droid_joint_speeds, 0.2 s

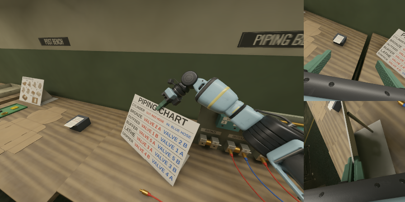R joints 103 19 -64 62 104 -80 2, 621 -38 1103, 2 67 -75, 62 -59 -51, 3. L joints 82 129 -45 123 121 -41 -5, 360 516 1251, 83 -9 -55, -11 -99 0, 110. Torso joints 461. Base. Camera 170 0 1403, 87 0 -49, 0 -100 0

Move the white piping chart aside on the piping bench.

[0.10, 0.06, -0.02, 0.37, -0.14, 0.14, 0.58, 1.00, 0.02, 0.01, -0.01, 0.01, 0.01, 0.00, -0.01, 0.00, 0.001, 0.000, 0.000, 0.00]
